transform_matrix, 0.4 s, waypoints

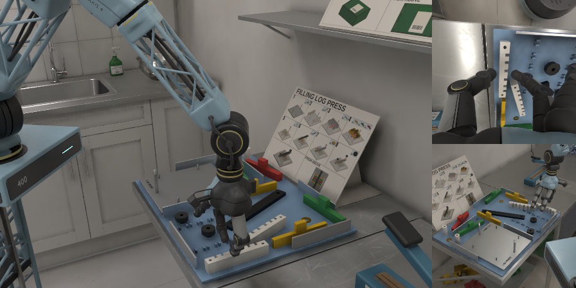R 685 -14 880, -5 4 -100, -63 78 6, 30, tips 0 -28 176, 30 124 157, 0 25 178, -30 124 157. Camera 896 -881 1489, -24 90 -37, 97 24 -4
matrix: -0.778 -0.626 -0.048 0.685 -0.628 0.777 0.044 -0.014 0.010 0.064 -0.998 0.880; gripper: 0.030; thumb: 0.000 -0.028 0.176; index: 0.030 0.124 0.157; middle: 0.000 0.025 0.178; ring: -0.030 0.124 0.157

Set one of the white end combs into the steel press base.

matrix: -0.778 -0.627 -0.035 0.685 -0.628 0.777 0.043 -0.012 0.000 0.056 -0.998 0.852; thumb: 0.000 -0.027 0.176; middle: 0.000 0.026 0.178
